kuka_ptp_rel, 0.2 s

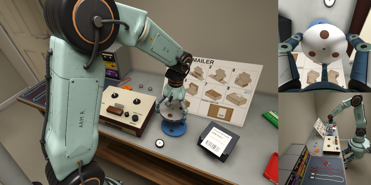R joints 28 10 112 7 50 -86, 362 -194 944, -1 1 -100, 58 81 0, 119, tips 0 -69 147, 57 33 147, -59 34 147. Torso joints 210. Base. Camera -108 -242 1454, 69 31 -65, 33 -94 -8

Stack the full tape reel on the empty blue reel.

PTP_REL {A1 0.94, A2 4.80, A3 1.67, A4 0.92, A5 -6.33, A6 -2.09}
GRIP(104.2)
